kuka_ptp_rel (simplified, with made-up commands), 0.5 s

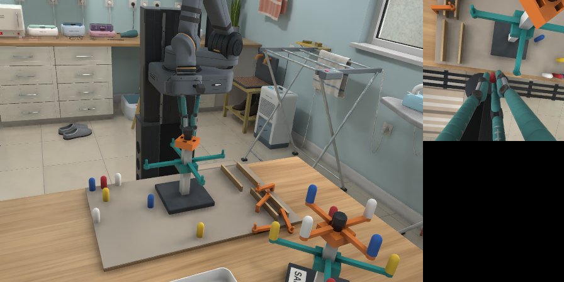R joints -58 120 24 147 83 15 -23, 324 -65 973, 26 -1 -96, 75 -63 21, 18. Torso joints 858. Base. Camera 1320 -473 1467, -81 40 -43, 41 91 9

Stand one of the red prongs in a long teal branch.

PTP_REL {A1 7.97, A2 -33.95, A3 -10.73, A4 -1.72, A5 -44.85, A6 -1.80, A7 72.98}
GRIP(8.8)
